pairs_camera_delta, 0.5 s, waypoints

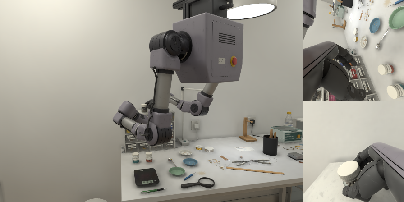R -58 56 1494, -81 58 -2, -16 -20 97, 38, tips 16 18 125, 23 70 125, 5 72 126, -12 43 56, -28 40 51. L -62 186 1178, -17 71 68, -95 5 -30, 57, tips 15 -11 124, 24 -83 126, 5 -82 125, -11 -40 66, -27 -38 60. Base. Camera 1332, -3 -99 -13

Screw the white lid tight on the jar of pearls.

R: position x=+0 y=+2 z=-1 rotation rx=-0.2 ry=+0.0 rz=-0.1 grip=+4 thumb thumb_x=+0 thumb_y=-2 thumb_z=-1 index index_x=+0 index_y=+3 index_z=+0 middle middle_x=+0 middle_y=+1 middle_z=+0 ring ring_x=+0 ring_y=-1 ring_z=+0 little little_x=+0 little_y=-1 little_z=+0 | L: position x=+0 y=+0 z=+1 rotation rx=+0.0 ry=-0.1 rz=-0.2 grip=+1 thumb thumb_x=+1 thumb_y=+0 thumb_z=+0 index index_x=+0 index_y=-1 index_z=+0 middle middle_x=+0 middle_y=+0 middle_z=+0 ring ring_x=+0 ring_y=+0 ring_z=+0 little little_x=+0 little_y=+0 little_z=-1 | base forward=+0 left=+0 turn_left=+0.0
